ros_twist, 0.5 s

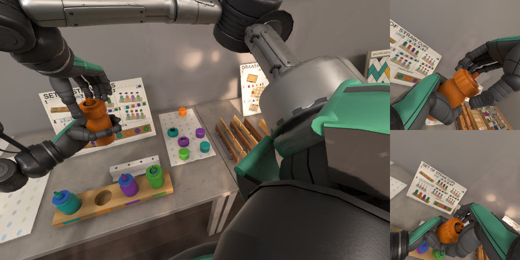R 458 -94 394, 1 2 -100, 83 -55 0, 67, tips 15 6 124, 21 88 125, 4 88 125, -13 88 122, -28 92 108. L 444 -133 331, -44 -89 -9, -90 44 2, 11, tips 15 -27 122, 20 -58 123, 4 -48 122, -12 -54 120, -28 -68 109. Base. Head -44 42. Camera 67 -57 613, 52 -52 -68, -70 -72 1

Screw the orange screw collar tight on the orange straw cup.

right_twist: {linear: {x: -0.013, y: -0.002, z: 0.000}, angular: {x: -0.01, y: -0.05, z: 1.83}}
right_gripper: {position: 0.066}
right_thumb: {thumb_x: 0.000, thumb_y: 0.000, thumb_z: 0.000}
right_index: {index_x: 0.000, index_y: 0.000, index_z: 0.000}
right_middle: {middle_x: 0.000, middle_y: 0.000, middle_z: 0.000}
right_ring: {ring_x: 0.000, ring_y: 0.000, ring_z: 0.000}
right_little: {little_x: 0.000, little_y: -0.004, little_z: 0.002}
left_twist: {linear: {x: -0.011, y: 0.007, z: 0.000}, angular: {x: 0.00, y: 0.01, z: -0.34}}
left_gripper: {position: 0.000}
left_thumb: {thumb_x: 0.000, thumb_y: 0.000, thumb_z: 0.000}
left_index: {index_x: 0.000, index_y: 0.000, index_z: 0.000}
left_middle: {middle_x: 0.000, middle_y: 0.000, middle_z: 0.000}
left_ring: {ring_x: 0.000, ring_y: 0.000, ring_z: 0.000}
left_little: {little_x: 0.000, little_y: 0.000, little_z: 0.000}
cmd_vel: {linear: {x: 0.000, y: 0.000}, angular: {z: 0.000}}
head: {pan: 0.00, tilt: 0.00}
